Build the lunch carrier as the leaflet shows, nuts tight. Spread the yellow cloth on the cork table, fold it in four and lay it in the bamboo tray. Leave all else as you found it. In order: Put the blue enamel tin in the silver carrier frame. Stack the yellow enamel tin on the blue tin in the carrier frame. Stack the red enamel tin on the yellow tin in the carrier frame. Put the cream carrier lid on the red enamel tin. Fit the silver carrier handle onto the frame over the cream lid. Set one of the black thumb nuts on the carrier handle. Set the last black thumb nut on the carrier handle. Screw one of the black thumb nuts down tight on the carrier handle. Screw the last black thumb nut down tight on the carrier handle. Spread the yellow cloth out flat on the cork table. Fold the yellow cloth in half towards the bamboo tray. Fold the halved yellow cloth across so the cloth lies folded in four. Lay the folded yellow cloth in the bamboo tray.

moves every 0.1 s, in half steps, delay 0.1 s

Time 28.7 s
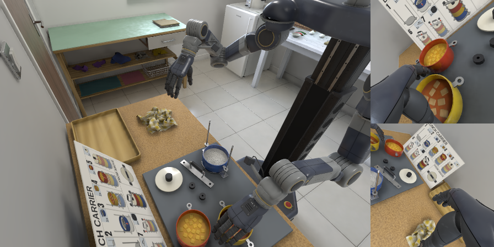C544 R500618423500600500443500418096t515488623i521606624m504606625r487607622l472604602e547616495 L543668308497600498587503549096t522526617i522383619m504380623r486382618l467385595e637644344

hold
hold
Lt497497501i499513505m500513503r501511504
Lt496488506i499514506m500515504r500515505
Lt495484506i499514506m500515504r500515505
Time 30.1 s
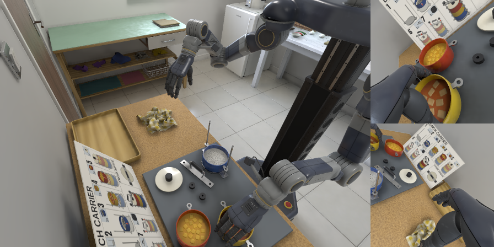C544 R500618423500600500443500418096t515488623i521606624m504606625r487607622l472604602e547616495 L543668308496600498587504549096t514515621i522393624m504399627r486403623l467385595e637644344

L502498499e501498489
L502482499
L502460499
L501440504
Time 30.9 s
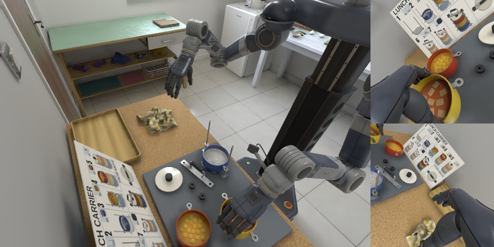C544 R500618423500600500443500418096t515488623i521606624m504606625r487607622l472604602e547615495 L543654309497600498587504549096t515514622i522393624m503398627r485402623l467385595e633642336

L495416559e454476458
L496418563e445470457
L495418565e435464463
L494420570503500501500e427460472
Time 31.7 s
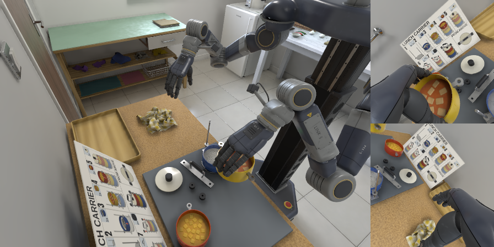C544 R500618423500600500443500418096t515488623i521606624m504606625r487607622l472604602e547616495 L539619339495600500588505548096t517512623i523392623m502395627r485400622l467385595e607628324

L490486602501502502500t494478502e440440480
L491498600t495485502m501515501e444430472
L491508592e447440493
L493526572e468476513
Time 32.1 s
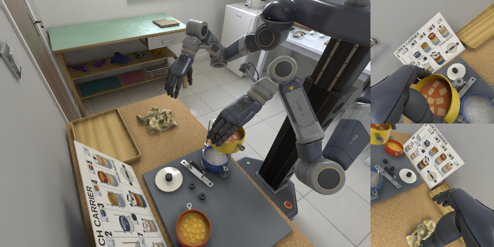C544 R500618423500600500443500418096t515488623i521606624m504606625r487607622l472604602e547615495 L536616361494600500588505547096t517512623i523392623m502395627r485400622l467385595e594616323

L497540547e495508516
L501542521e513522508
L503534503e519522500
L504520499e512512498
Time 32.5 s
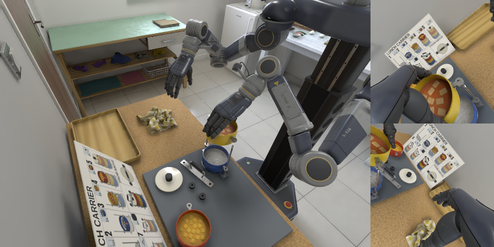C544 R500618423500600500443500418096t515488623i521606624m504606625r487607622l472604602e547615495 L534623372494600500588505547096t517512623i523392623m502395627r485400623l467385595e590615325

hold
hold
hold
L504498499503500503500
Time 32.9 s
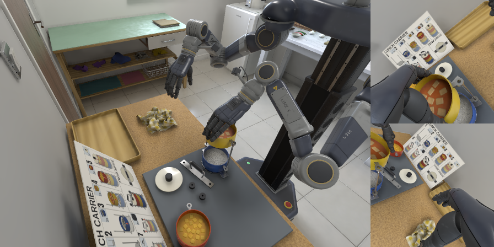C544 R500618423500600500443500418096t515488623i521606624m504606625r487607622l472604602e547616495 L534626372494600500588505547096t517512623i523392623m502396627r485400623l467385595e592617325

L506504500508498506500
L506508500511496507500
L504508501506496506500
L504508501
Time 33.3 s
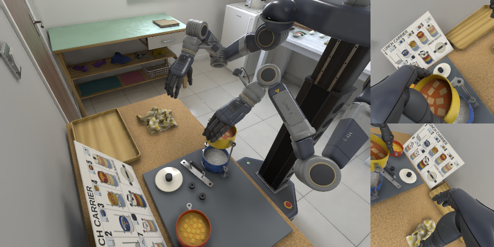C544 R500618423500600500443500418096t515488623i521606624m504606625r487607622l472604602e547616495 L534628373491599505587505548096t517512623i523392623m502396627r485400623l467385595e595620325

L503508501
L502506499
hold
hold
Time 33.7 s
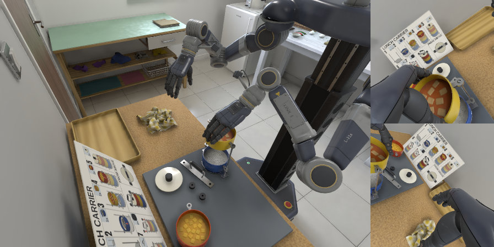C544 R500618423500600500443500418096t515488623i521606624m504606625r487607622l472604602e547616495 L534630373489599506587506549096t517512623i523392623m502396627r485400623l467385595e597621325

hold
L504512499
L504530499
L504542499
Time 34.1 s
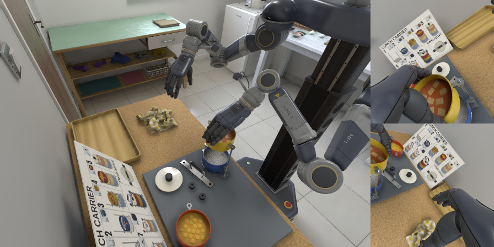C544 R500618423500600500443500418096t515488623i521606624m504606625r487607622l472604602e547616495 L534632373490599506587506549096t517512623i523392623m502396627r485400623l467385595e598622325

L502548499502500499500e530520496
L502550499e530518496
L504550499e529518499
L504544499
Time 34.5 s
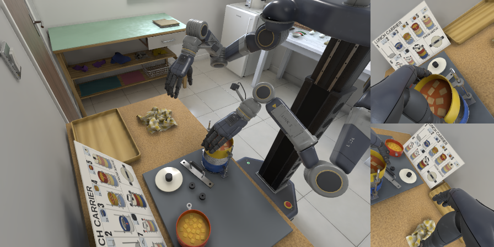C544 R500618423500600500443500418096t515488623i521606624m504606625r487607622l472604602e547615495 L534642373490599507587505549096t517512623i523392623m502396627r485400623l467385595e604626324

L503536501
L502526499
L504518499
L504514499
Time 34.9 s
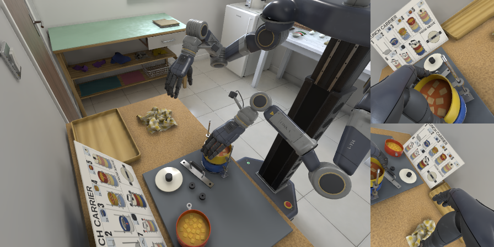C544 R500618423500600500443500418096t515488623i521606624m504606625r487607622l472604602e547616495 L534651373490599506587506549096t517512623i523392623m502396627r485400623l467385595e609630325

L504512499
L502506499
hold
hold
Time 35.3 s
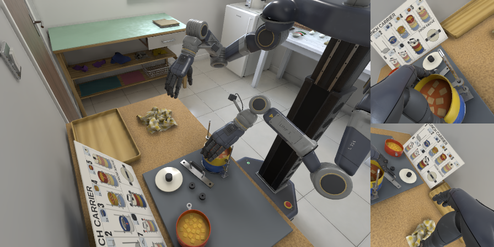C544 R500618423500600500443500418096t515488623i521606624m504606625r487607622l472604602e547616495 L534654373490599506587506549096t517512623i523392623m502396627r485400623l467385595e611631325

Lt499501500i501494497m500490498r500494499
Lt500514494i501493497m500485496r498485496
Lt499515493i502494497m500485496
Lt499516492i501494497m500489497r498486495
Lt499507496i500495497m501496499r501492497
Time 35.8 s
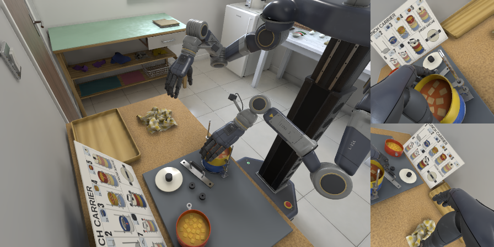C544 R500618423500600500443500418096t515488623i521606624m504606625r487607622l472604602e547616495 L534653373490599506587506549096t516525617i524386621m502381624r483386619l467385595e611631325

L502500499t500502499i499497498m501500499r502497499
Lt501499501m501501500r503500500
Lt501497502i499500501m501501500
Li499502501
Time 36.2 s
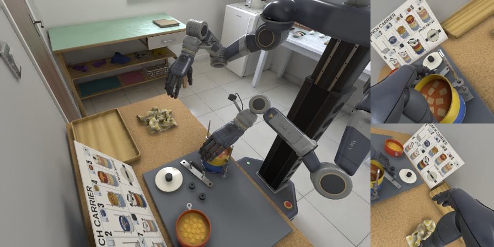C544 R500618423500600500443500418096t515488623i521606624m504606625r487607622l472604602e547616495 L534653373490599506587506549096t516526617i523383619m503380623r485381617l467385595e611631325

Li499501501
Lt500499500i499500500
Lt500499500i500499500
L504494499
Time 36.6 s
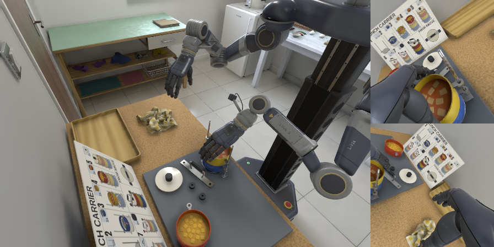C544 R500618423500600500443500418096t515488623i521606624m504606625r487607622l472604602e547616495 L534653373490599506587506549096t517525617i522383619m504380623r486382617l467385595e611631325

L504470499
L502442499e466478493
L502422499e451468493
L501410497t500500501e447462494
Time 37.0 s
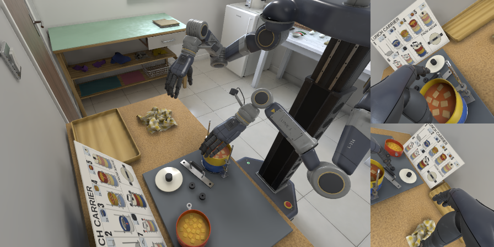C544 R500618423500600500443500418096t515488623i521606624m504606625r487607622l472604602e547616495 L534647373490599507587506549096t517525617i522383619m504380623r486382617l467385595e608629325

L497404486500502500500e449458492
L492408469500504500500t500501500e459454484
L481436439497512499500
L470466411495518497500
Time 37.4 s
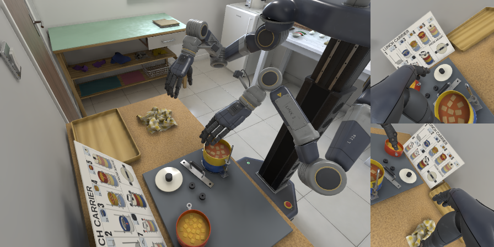C544 R500618423500600500443500418096t515488623i521606624m504606625r487607622l472604602e547616495 L532626368490599506588506547096t517523619i522383619m504380623r486382617l467385595e597620322

L465488398495520497500
L465498398497520499500
L466510400497520499500t500502499
L465520402496520499500e542496467
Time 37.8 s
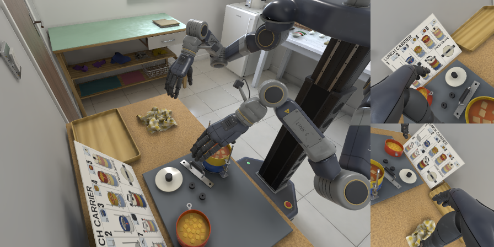C544 R500618423500600500443500418096t515488623i521606624m504606625r487607622l472604602e547616495 L525624346493600505594505533096t517524618i522383619m504380623r486382617l467385595e604617313

L466536406496520499500e540498474
L469550409496520499500e537504483
L471558415496520499500e528506490
L473562419496520499500e518504492
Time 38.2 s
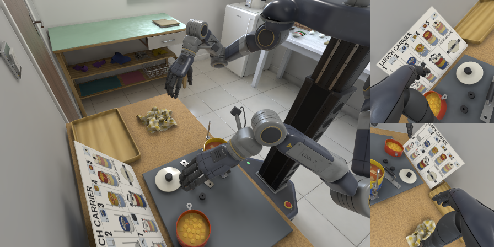C544 R500618423500600500443500418096t515488623i521606624m504606625r487607622l472604602e547615495 L517632326495600503598504518096t517525618i522383619m504380623r486382617l467385595e612617307

L473564419496520499500e508500493
L474566422496520499500e501496496
L479568437496516501500e496498501
L485568456498510501500
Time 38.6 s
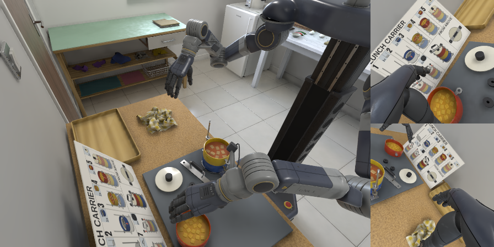C544 R500618423500600500443500418096t515488623i521606624m504606625r487607622l472604602e547616495 L511647308497600501600503503096t517525618i522383619m504380623r486382617l467385595e615616305

L493560479
L500546494498502501500
L503524501
L503508501
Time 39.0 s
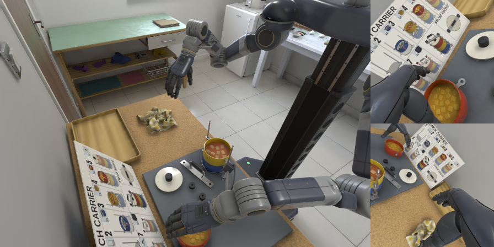C544 R500618423500600500443500418096t515488623i521606624m504606625r487607622l472604602e547616495 L509658304497600500600503499096t517525618i522383619m504380623r486382617l467385595e614618307

hold
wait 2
Rr500499500
Ri501500500m501500500r500480501l501492504
Ri502500500m502500500r501448487l503463506
